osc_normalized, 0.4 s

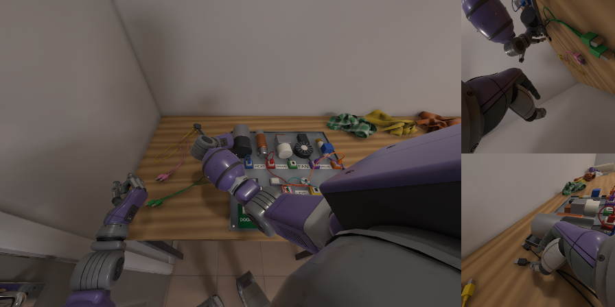R 585 -244 883, 68 -10 -73, -15 -99 0, 13, tips 15 27 124, 15 66 125, 7 43 74, -10 40 66. L 457 137 1000, 98 21 4, -21 98 -5, 12, tips 15 -27 124, 15 -66 125, 6 -43 74, -10 -40 66. Base. Head -28 50. Camera 97 -36 1410, 57 -30 -76, -47 -88 0

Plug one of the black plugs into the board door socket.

[0.225, -0.024, -0.137, 0.003, 0.010, 0.056, 0.73, 0.000, 0.000, 0.000, 0.000, 0.000, 0.000, 0.000, 0.000, 0.000, 0.000, 0.000, 0.000, 0.000, 0.000, 0.000, 0.000, 0.000, 0.000, 0.74, 0.000, 0.000, 0.000, 0.000, 0.000, 0.000, 0.000, 0.000, 0.000, 0.000, 0.000, 0.000, 0.000, 0.000, 0.000, 0.000, 0.000]
